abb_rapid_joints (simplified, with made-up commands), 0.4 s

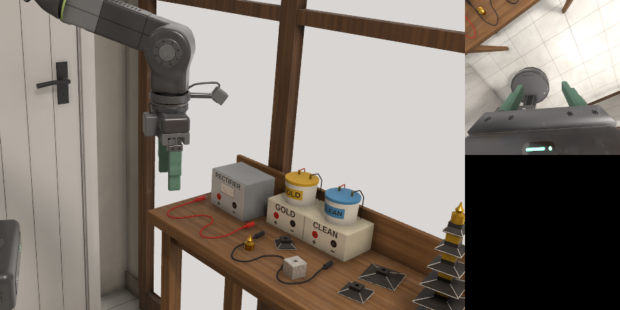R joints 20 21 86 0 72 -21, 452 -212 315, 1 0 -100, 1 -100 0, 78. Torso joints 475. Camera 268 -1175 702, 28 90 -33, 96 -28 5
MoveAbsJ [19.9,21.2,86.1,0.0,72.2,-20.7], v10, fine, tool0;
g_MoveTo 78.2;
Set_torso [475.0];

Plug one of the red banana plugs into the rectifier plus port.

MoveAbsJ [8.8,21.6,91.9,0.6,63.3,-13.7], v300, fine, tool0;
g_MoveTo 19.8;
